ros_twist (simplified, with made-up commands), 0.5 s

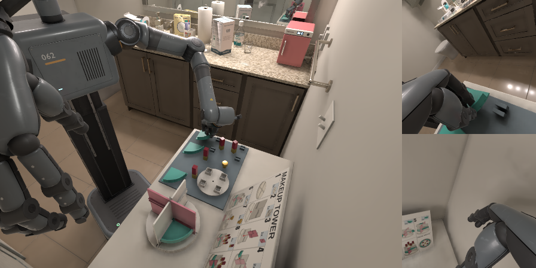R 702 -168 578, -3 23 -97, 86 -49 -14, 96, tips 17 -13 122, 29 106 123, 6 107 125, -18 107 121. L 401 412 60, 0 -1 -100, 98 -22 1, 0, tips 17 -40 122, 24 -54 124, 6 -53 124, -13 -41 58. Camera 910 -172 769, -52 52 -68, 69 72 3

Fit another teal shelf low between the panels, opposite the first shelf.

right_twist: {linear: {x: 0.000, y: 0.000, z: 0.000}, angular: {x: 0.00, y: 0.00, z: 0.00}}
right_gripper: {position: 0.096}
right_thumb: {thumb_x: 0.000, thumb_y: 0.000, thumb_z: 0.000}
right_index: {index_x: 0.000, index_y: 0.000, index_z: 0.000}
right_middle: {middle_x: 0.000, middle_y: 0.000, middle_z: 0.000}
right_ring: {ring_x: 0.000, ring_y: 0.000, ring_z: 0.000}
left_twist: {linear: {x: 0.034, y: -0.126, z: 0.086}, angular: {x: 0.01, y: 0.04, z: 1.07}}
left_gripper: {position: 0.000}
left_thumb: {thumb_x: 0.000, thumb_y: 0.000, thumb_z: 0.000}
left_index: {index_x: 0.000, index_y: 0.000, index_z: 0.000}
left_middle: {middle_x: 0.000, middle_y: 0.000, middle_z: 0.000}
left_ring: {ring_x: 0.000, ring_y: -0.002, ring_z: -0.002}
